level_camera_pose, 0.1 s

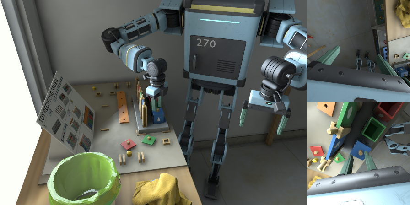R 21 643 976, 2 100 0, 60 -1 80, 34. L 367 502 641, 0 100 0, -94 0 35, 110. Base. Camera 771, 0 54 84, 100 -1 0
R505661494502600500560499580034 L592625410500600500406500535110 B500500500

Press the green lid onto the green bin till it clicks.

R504660485502600501570498571034 L592626410500600500406500535110
